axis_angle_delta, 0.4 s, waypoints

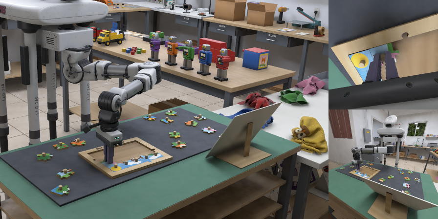R 694 -251 35, 0 0 -100, -96 26 0, 10. Base. Camera 1732 -1289 750, -57 75 -33, 78 62 5

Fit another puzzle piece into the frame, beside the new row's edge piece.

position: 0.0 0.0 0.9; gripper: 3.0
base: 0.0 0.0 0.0
